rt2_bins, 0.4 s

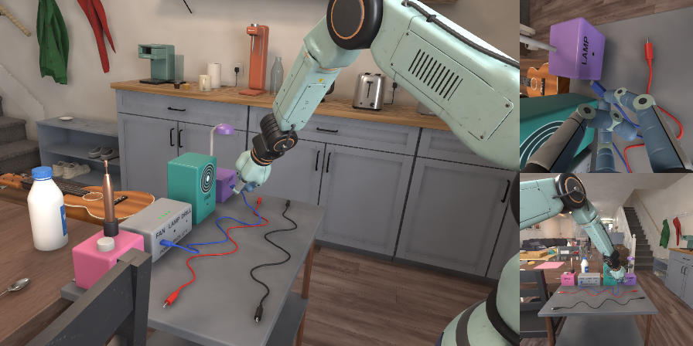R 497 -514 72, 46 -42 -78, -66 43 -62, 12, tips 0 28 102, 6 1 143, -8 1 143. Base. Camera 242 441 471, 19 -92 -34, -97 -23 6

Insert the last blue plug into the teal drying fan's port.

0 127 169 126 142 128 184 235 128 128 128 128 128 128 128 128 128 128 128 128
